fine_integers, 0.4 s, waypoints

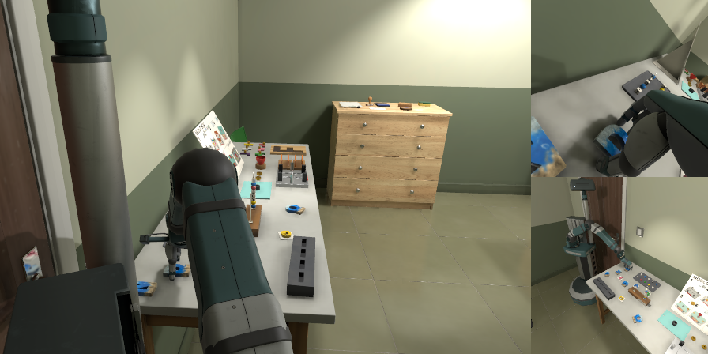R 98 698 14, -12 3 -99, 24 97 0, 38, tips 15 11 124, 15 83 126, 6 44 75. Base. Camera -63 -259 635, 39 85 -35, 91 -41 2
9777,69849,1442,-3698,-29972,-243,3754,1518,1063,12436,1525,8282,12559,605,4352,7461,0,0,0

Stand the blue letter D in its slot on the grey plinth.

9783,69851,1366,-3697,-29972,-260,2786,1515,1661,12441,1526,7420,12562,605,4284,7414,2,0,6
